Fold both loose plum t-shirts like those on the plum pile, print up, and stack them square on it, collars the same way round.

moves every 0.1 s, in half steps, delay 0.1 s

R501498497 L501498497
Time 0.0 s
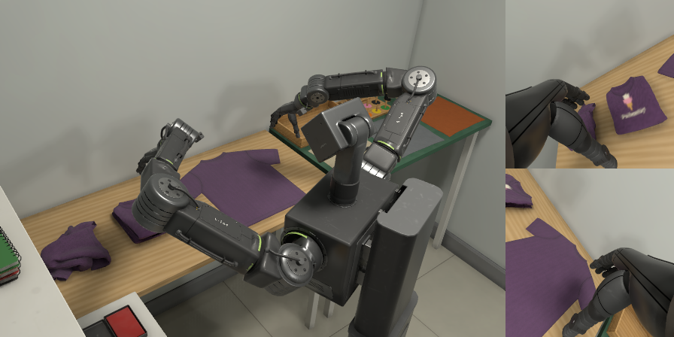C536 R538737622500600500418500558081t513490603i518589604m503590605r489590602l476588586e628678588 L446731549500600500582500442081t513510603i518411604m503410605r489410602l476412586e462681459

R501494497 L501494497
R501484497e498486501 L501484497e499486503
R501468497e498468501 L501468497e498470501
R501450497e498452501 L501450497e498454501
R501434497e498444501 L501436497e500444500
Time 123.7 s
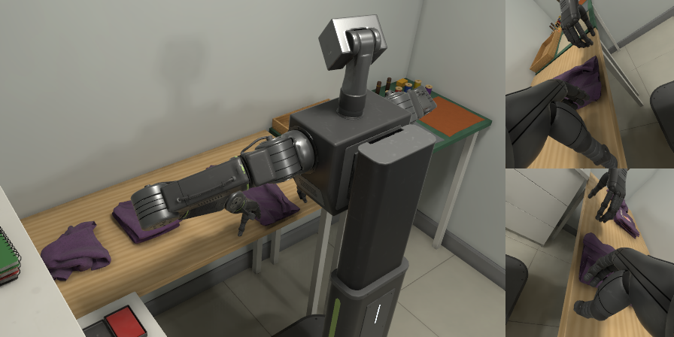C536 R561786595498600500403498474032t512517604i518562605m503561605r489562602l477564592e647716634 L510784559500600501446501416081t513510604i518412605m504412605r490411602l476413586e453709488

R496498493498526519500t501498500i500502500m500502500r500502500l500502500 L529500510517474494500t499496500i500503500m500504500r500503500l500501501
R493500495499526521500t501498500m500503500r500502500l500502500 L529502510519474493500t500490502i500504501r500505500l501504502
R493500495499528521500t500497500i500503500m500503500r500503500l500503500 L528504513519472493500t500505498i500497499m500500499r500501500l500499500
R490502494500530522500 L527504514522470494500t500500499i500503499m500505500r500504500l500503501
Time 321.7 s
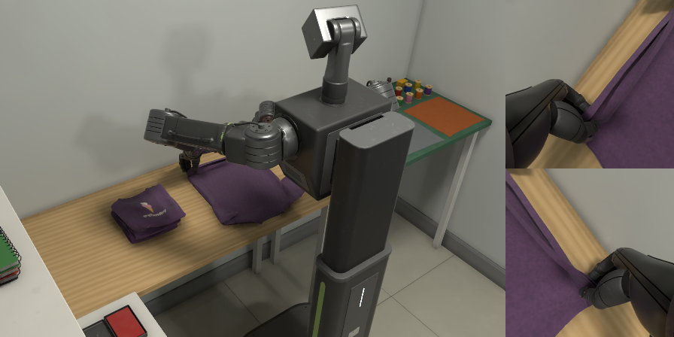C536 R510793673511599491424514564000t515537603i517549606m503547605r490541602l477543592e596729652 L460793637503600493535493406000t513466603i516454605m503455604r490458603l477456592e449700562

hold
L500500500
hold
hold
L501498497
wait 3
R500500500t500514494i500487495m501495498r500501500l500501500
R499500503t499506497i501492497m501498499r500504500l499504500
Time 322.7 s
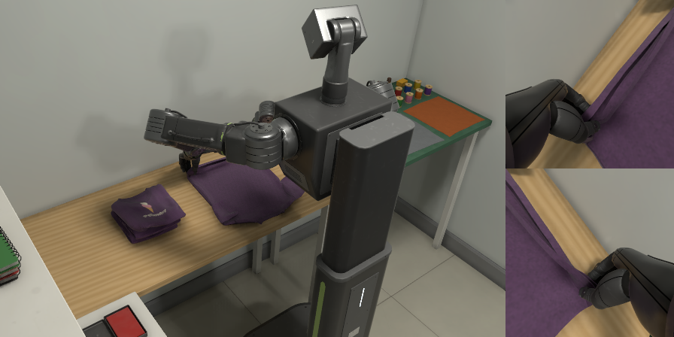C536 R510793673511599491424514564000t515537603i517549606m503547605r490541602l477543592e596729652 L460793637503600493535493406000t513466603i516454605m503455604r490458603l477456592e449701562

R497500504t498495501i501499499m501502500r500507500l500508500
R495500504t498493501i501500499m500502500r500508500l500506500
R495500504t497488501i500505499m500507500r500508500l501507500
R495500504t498492501i500503500m500503500r500504500l500504500
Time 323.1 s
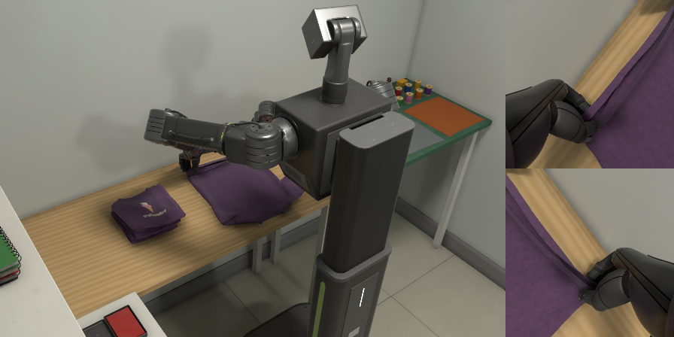C536 R509793674511599491424514564004t513532604i518548605m504549605r490548602l477550592e595729652 L460793637503600493535493406000t513466603i516454605m503455604r490458603l477456592e449701562

R495500504t499492500i500507500m500506500r500507500l500506500
R495500504t500497500i500503500m500502500r500504500
R495500504t501495500i500506500m500506500r500507500l500507500
R497500504l500506500
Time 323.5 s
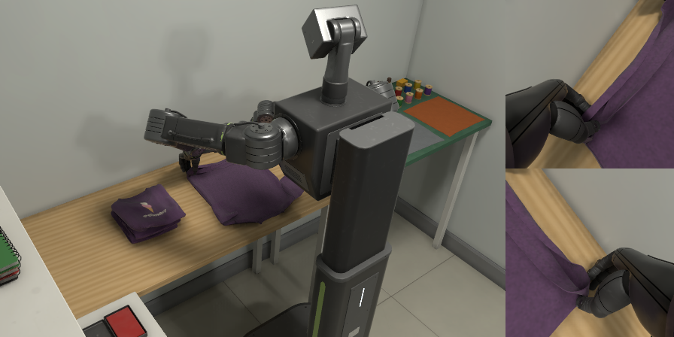C536 R508794675511599491424514564018t512524604i518555605m503555605r490555602l477556592e594729652 L460793637503600493535493406000t513466603i516454605m503455604r490458603l477456592e449701562

Rt500497500
hold
R499498498
hold
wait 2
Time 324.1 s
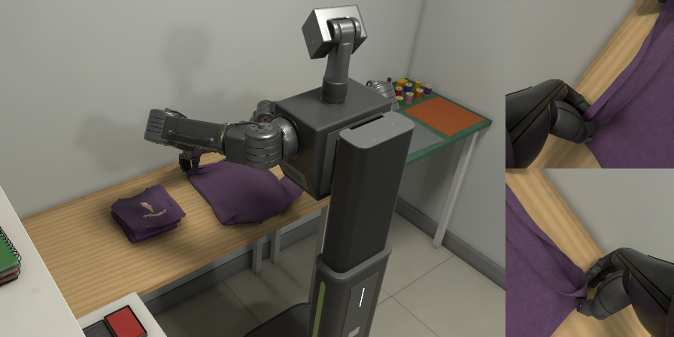C536 R508794676511599491424514564025t512521604i518558605m504559605r490559602l477561592e593729652 L460793637503600493535493406000t513466603i516454605m503455604r490458603l477456592e449700562

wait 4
R486492513504500503500t500498500i500502500m500502500r500502500l500502500
R473484527504498505500t500497500i500503500m500503500r500503500l500503500
R475466526507494510500t500496500i500503500m500503500r500503500
R484450512509488514500i500503500m500502500r500503500l500502500
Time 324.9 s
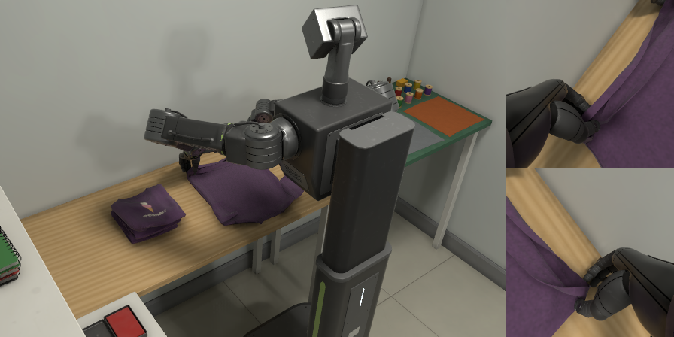C536 R505793678509599492424512563029t512519604i518560605m503561605r490561602l477563592e592729652 L460793637503600493535493406000t513466603i516454605m503455604r490458603l477456592e449701562

R494434496512482516500t500497500i500503500m500503500r500503500l500502500
R499428485512478516500t500497500l500503500
R504436476511472517500
R508448467508466516500i500501500m500501500r500501500
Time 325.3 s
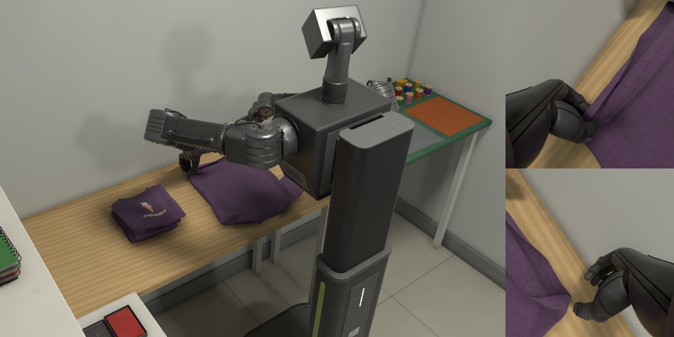C536 R503784679503600498418503558035t512516604i518563605m503563605r490564602l477565592e595727653 L460793637503600493535493406000t513466603i516454605m503455604r490458603l477456592e449700562

R511460454506462517500
R517468443503460516500t500499500i500501500m500501500r500501500e549484509
R519474430503458516500
R524478422503456516500i500501500m500501500r500501500l500501500
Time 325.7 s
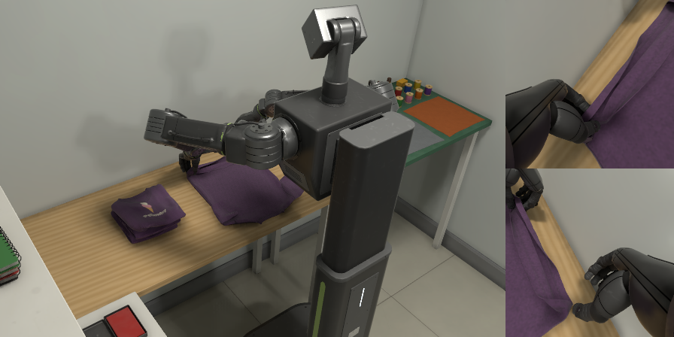C536 R505777672493600502408492539038t512514604i518564605m503565605r490565602l477567592e603725655 L460793637503600493535493406000t513466603i516454605m503455604r490458603l477456592e449701562

R523482415504456518500
R523486411504456518500
R519492411502456517500
R514496411501456515500
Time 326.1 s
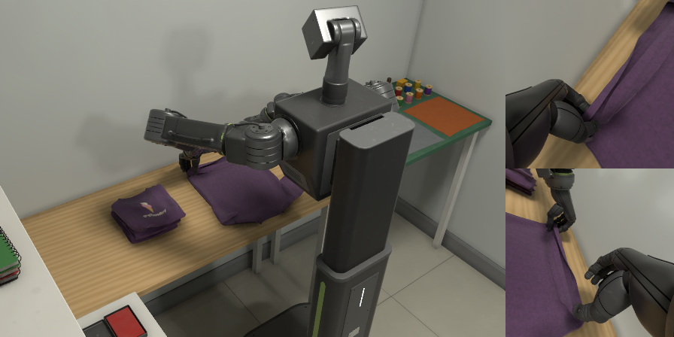C536 R507774659483598503403482516039t512514604i518565605m503565605r490566602l477567592e611723655 L460793637503600493535493406000t513466603i516454605m503455604r490458603l477456592e449701562

R510500411499458516500
R507504410496460515500
R504506407494462516500
R501508406494462514500
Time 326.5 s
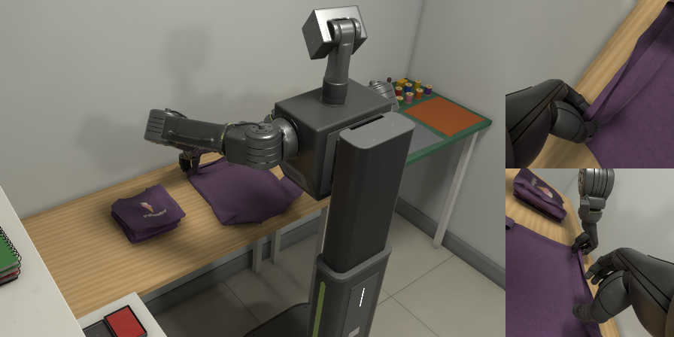C536 R509774645474597498404474494039t512514604i518565605m503565605r490566602l477567592e615723654 L460793637503600493535493406000t513466603i516454605m503455604r490458603l477456592e449701562

R498510405494462514500
R496514406495464513500
R495516407495466513500e471500505
R493516408495466513500e465498506
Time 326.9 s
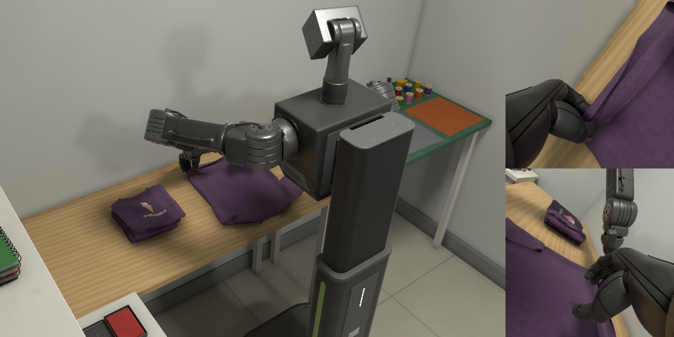C536 R508775632469595490408467477039t512514604i518565605m503565605r490566602l477567592e614723654 L460793637503600493535493406000t513466603i516454605m503455604r490458603l477456592e449701562

R494518410497468512500e459496507
R493520412497470512500e454498507
R490522416497472512500e451500504
R491520422496474511500e454510498
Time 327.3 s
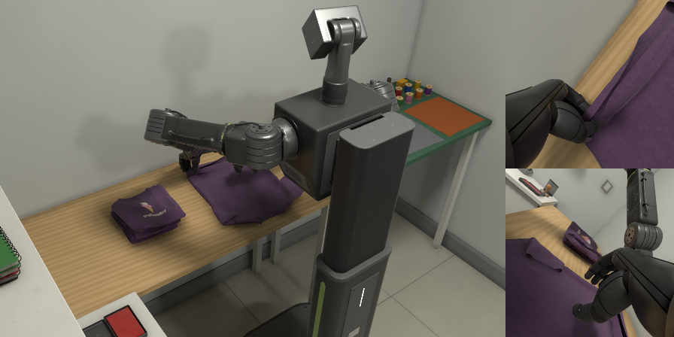C536 R506779617464592482417460461039t512514604i518565605m503565605r490566602l477567592e608723655 L460793637503600493535493406000t513466603i516454605m503455604r490458603l477456592e449701562

R493514444e469512495
hold
hold
R501498493500498500500
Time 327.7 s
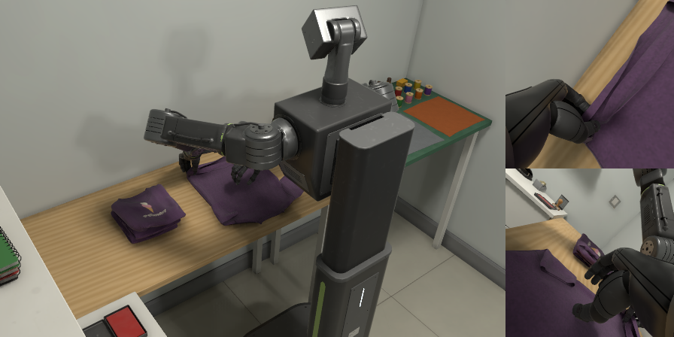C536 R505781609462590478423456454039t512514604i518565605m503565605r490566602l477567592e603725655 L460793637503600493535493406000t513466603i516454605m503455604r490458603l477456592e449701562

R502498495
hold
hold
L500498500503502501500m501503499
L499498503506502504500t501489496i501507498m501501500r500498500l500498500
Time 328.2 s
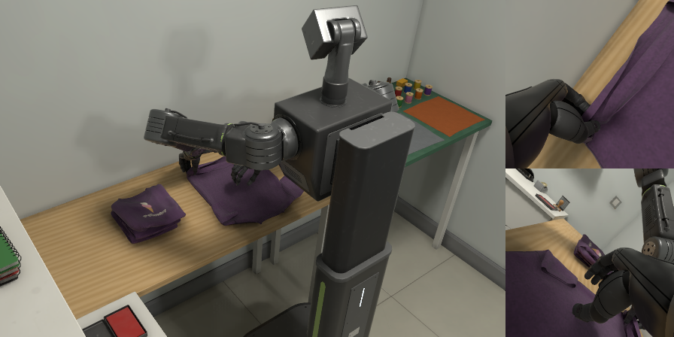C536 R505781608463590477423456453039t512514604i518565605m503565605r490566602l477567592e603725655 L460793637503600493535493406000t513466603i516454605m503455604r490458603l477456592e449701562

L500498504509504505500t500499500i501501500m500497501r500494500l500495500
L500498504511504504500t499506501i501496500m500495501r500490500l500492500
L500498504511502504500t499509501i500493500m500493501r500490500
L498498505511502504500t499507501i500495500m500496501r500496500l500495500
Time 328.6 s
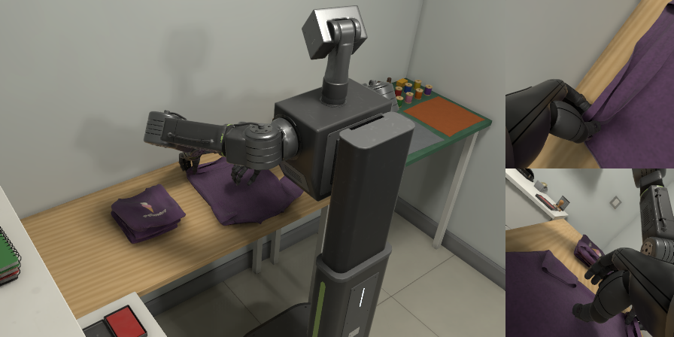C536 R505781608463590477423456453039t512514604i518565605m503565605r490566602l477567592e603725655 L460793638501600497533497406002t513467603i517453605m503452605r490453602l477452592e449702560

L498498505511502504500t500508501i500494501m500494501r500495500l500494500
L499500507511502504500t500503500i500497500m500497500r500497500
L501498506511504504500t500505500i500495500m500495500r500494500l500493500
L500498504
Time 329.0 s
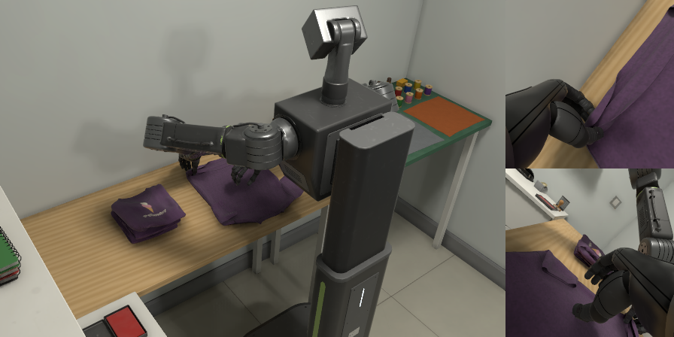C536 R505781608463590477423456453039t512514604i518565605m503565605r490566602l477567592e603725655 L459793639499600502532503405018t513476605i517446605m503446606r490446602l477445592e448704559

L499498503505502502500
hold
L500500500503500501500
hold
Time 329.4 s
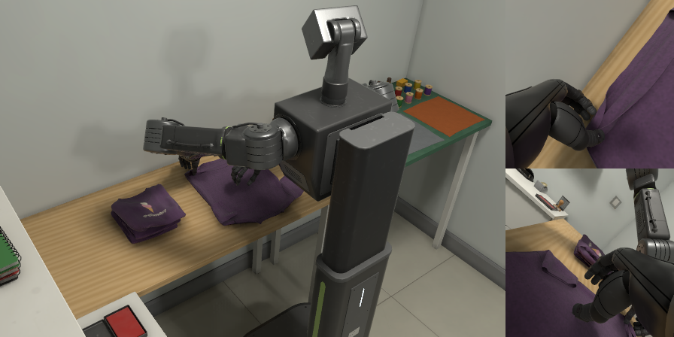C536 R505781608463590477423456453039t512514604i518565605m503565605r490566602l477567592e603725655 L459793640498600506531506405024t512479604i518442605m503443606r490442603l477440592e448706558

hold
hold
L498498505505504502500t500501500i500499500m500499500r500499500l500499500
L493498512512508503500t500502500i500498500m500498500r500498500l500498500
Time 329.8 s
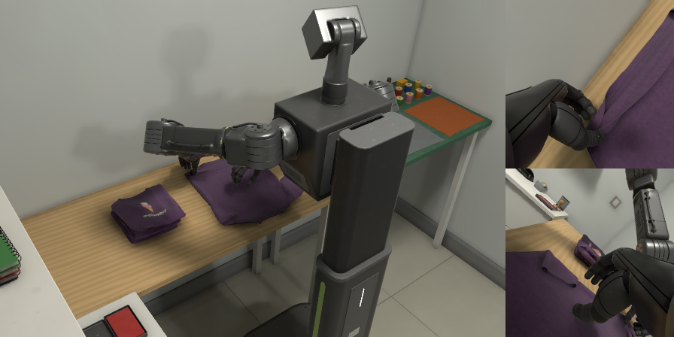C536 R505781608463590477423456453039t512514604i518565605m503565605r490566602l477567592e603725655 L459793640498600507531507405024t512479604i518442605m503442606r490442603l477440592e448706557

L492498520518512505500
R501498497 L493498521518514505500
L501498524515516504500
L507498528512518503500
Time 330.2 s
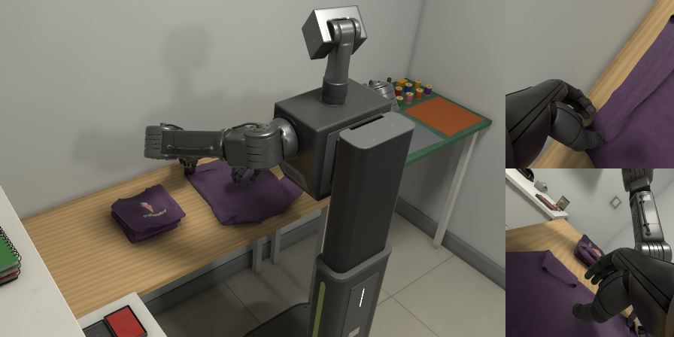C536 R505781608463590477423456453039t512514604i518565605m503565605r490566602l477567592e603725655 L458793644496599515525515404028t512481604i518440605m503441606r490440603l477438592e448709556

L513498531510518502500
L516498532507518501500
L519500531505514502500
L523498529503512501500
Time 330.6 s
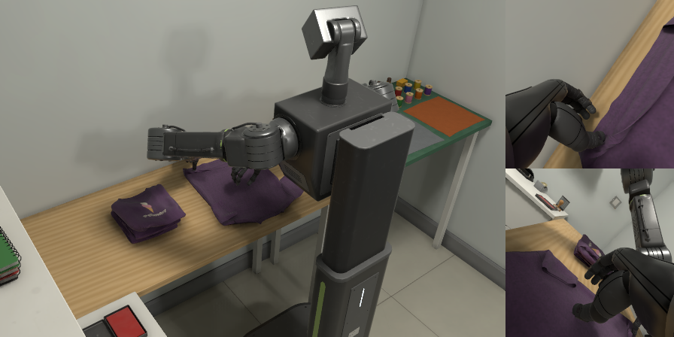C536 R505781608463590477423456453039t512514604i518565605m503565605r490566602l477567592e603725655 L459793649497598520515520403028t512481604i518440605m503441606r490440603l477438592e450711557

L527498527503510501500
L529498524500508500500
L531498523500508500500
L532498520500508500500
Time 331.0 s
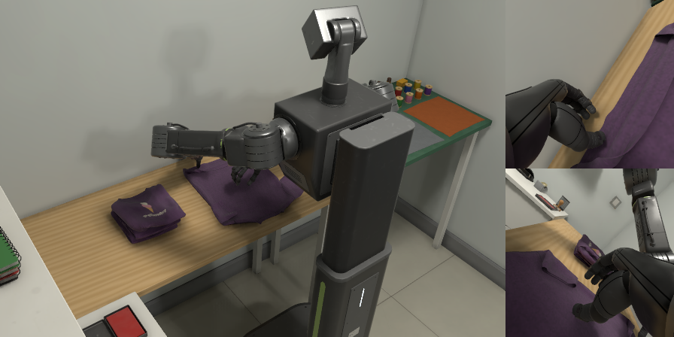C536 R505781608463590477423456453039t512514604i518565605m503565605r490566602l477567592e603725655 L463793653498598521510521403028t512481604i518440605m503441606r490440603l477438592e452712561

L533498517500508500500
L533498513500506500500
L532498511500506500500
L530498507500506500500
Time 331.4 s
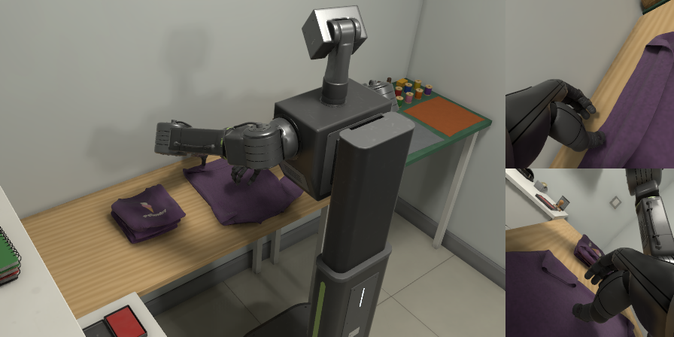C536 R505781608463590477423456453039t512514604i518565605m503565605r490566602l477567592e603725655 L468793656499598521506521402028t512481604i518440605m503441606r490440603l477438592e454712565

L522498505
hold
hold
hold
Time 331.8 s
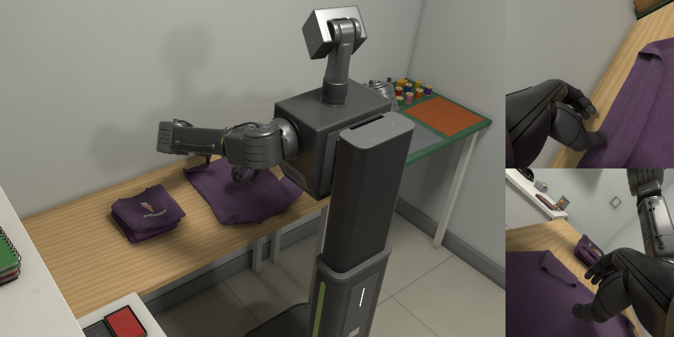C536 R505781608463590477423456453039t512514604i518565605m503565605r490566602l477567592e603725655 L471793657499598521504521402028t512481604i518440605m503441606r490440603l477438592e455712566

hold
L497488488498502501500t500498500i500502500m500502500r500502500l500502500
L490476480494502501500t501495500r500505500l500505500e489454505
L487468469489504501500t500498500m500503500r500503500l500501500e485434505
L486466462485504501500t500495500i500505500m500505500r500505500l500505500e486424507
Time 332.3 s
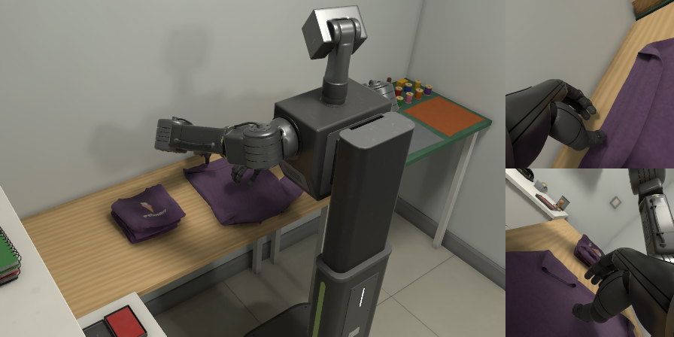C536 R505781608463590477423456453039t512514604i518565605m503565605r490566602l477567592e603725655 L471791656499598519503519402023t513478604i518442605m503442606r490443603l477441592e454710566

L483474452484506499500
L484484443485508501500t500496500i500505500m500504500r500504500l500505500
L487492433488510499500t500497499i500502499m500502499
L492498424491512500500t501491498i500504499m500504499r500502500
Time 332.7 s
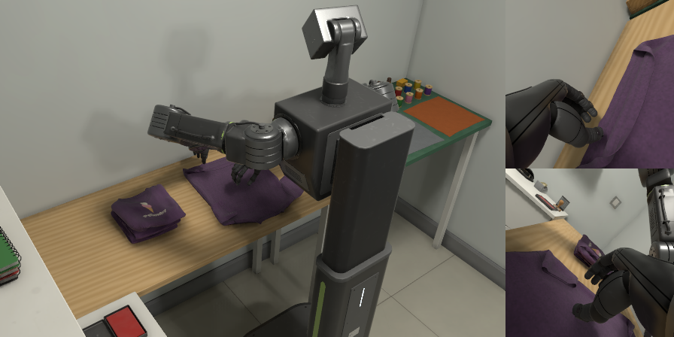C536 R505781608463590477423456453039t512514604i518565605m503565605r490566602l477567592e603725655 L469787650499599512500512401016t513475604i517446605m503447606r490446603l477445592e451700565

L495502422491512500500t500501500i501500500m500501500
L498508428491512500500t500496499i500502500m500502500l500501500
L497512444493512499500t499503501i500499501
L497520462t500499500i499500500
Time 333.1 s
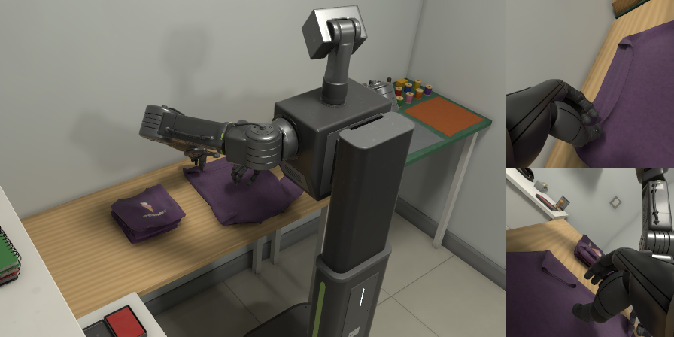C536 R505781608463590477423456453039t512514604i518565605m503565605r490566602l477567592e603725655 L467788637500600507493507401009t513471603i518449605m503449605r490448603l477447592e447696559

L496532478t501492498i500504499m500503499
L497542488498502501500t500499500i500501500m500501500
L497534495t501493498i500505499m500502499
Lt499505502i500499501m500498501
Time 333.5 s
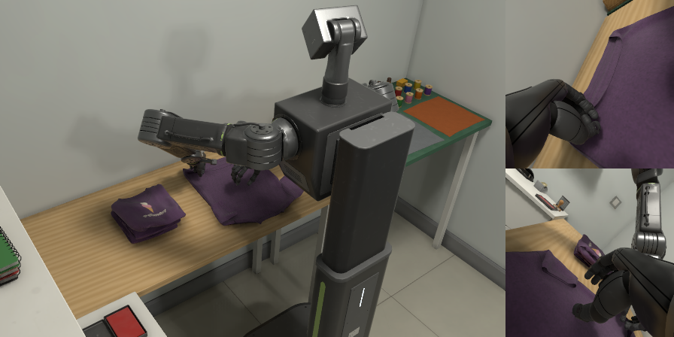C536 R505781608463590477423456453039t512514604i518565605m503565605r490566602l477567592e603725655 L466793633500600506490506401004t513467603i518450605m503451605r490448603l477447592e446698556

L501508497
hold
hold
hold
L499498507
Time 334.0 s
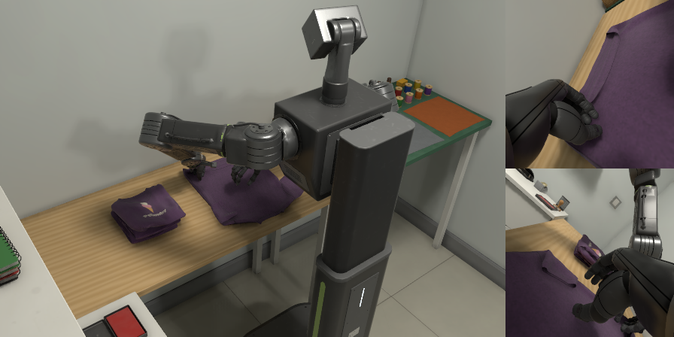C536 R505781608463590477423456453039t512514604i518565605m503565605r490566602l477567592e603725655 L466795633500600506490506401009t512471605i518450605m503449605r490448603l477447592e447701557

L496498515
L495498522
L494498525
L498498528499500498500
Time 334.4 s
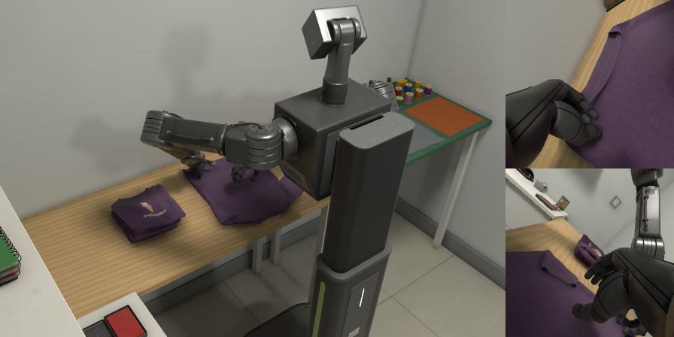C536 R505781608463590477423456453039t512514604i518565605m503565605r490566602l477567592e603725655 L465795636500600505490505401009t512471605i518450605m503449605r490448603l477447592e447700558

L502498528
L508498525
L512498525
L517498525
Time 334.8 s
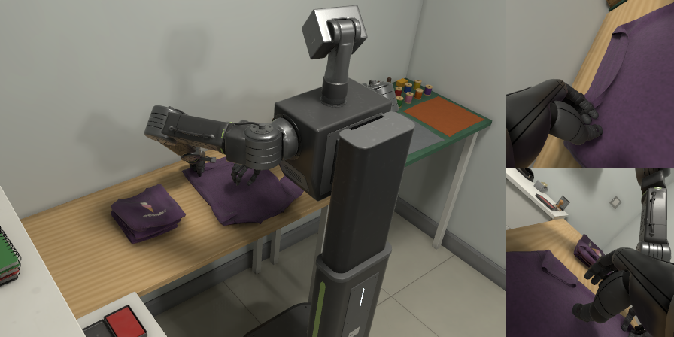C536 R505781608463590477423456453039t512514604i518565605m503565605r490566602l477567592e603725655 L466795640501600505490505401009t512471605i518450605m503449605r490448603l477447592e450699563

L521498525
L524498526
L524498526
L526498525
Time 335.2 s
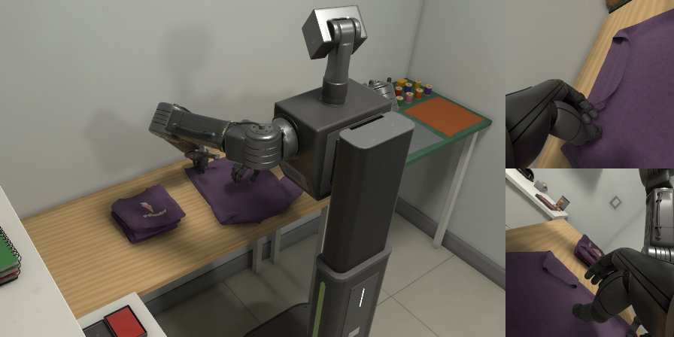C536 R505781608463590477423456453039t512514604i518565605m503565605r490566602l477567592e603725655 L469795644501600505490505401009t512471605i518450605m503449605r490448603l477447592e452699567

L525498524
L527498523
L528498520
L529498519
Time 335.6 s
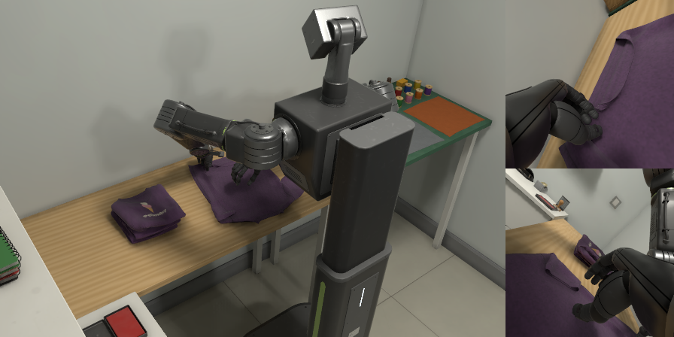C536 R505781608463590477423456453039t512514604i518565605m503565605r490566602l477567592e603725655 L473795648501600505490505401009t512471605i518450605m503449605r490448603l477447592e455700571

L528500517
L528500517
L528498515e520498523
L527498514
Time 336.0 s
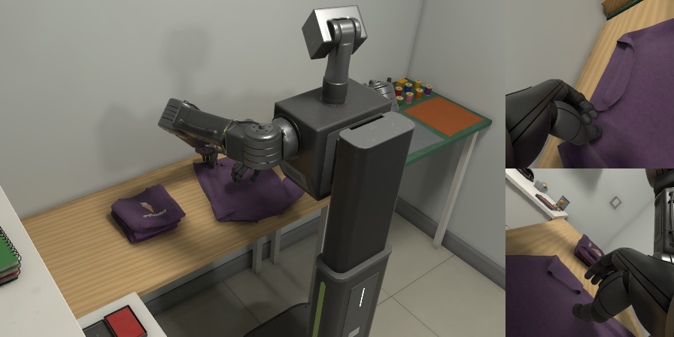C536 R505781608463590477423456453039t512514604i518565605m503565605r490566602l477567592e603725655 L477795651501600505490505401009t512471605i518450605m503449605r490448603l477447592e458700574

L528498511
L525498510
L524498508
hold
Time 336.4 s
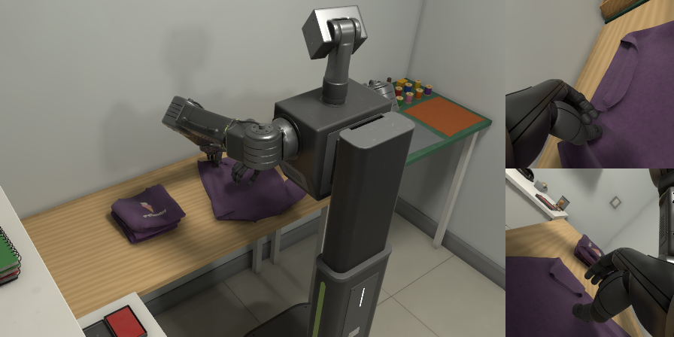C536 R505781608463590477423456453039t512514604i518565605m503565605r490566602l477567592e603725655 L481795653501600505490505401009t512471605i518450605m503449605r490448603l477447592e460700577

L510500502
hold
hold
L501498497
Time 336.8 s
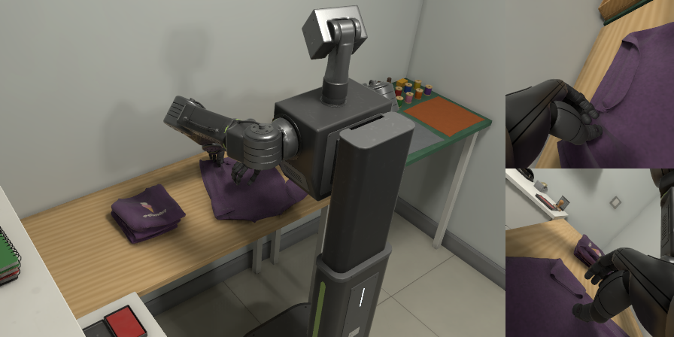C536 R505781608463590477423456453039t512514604i518565605m503565605r490566602l477567592e603725655 L482795654501600505490505401009t512471605i518450605m503449605r490448603l477447592e461700578

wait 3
L497500495
L496500491
L492500488498498501500
L491500486
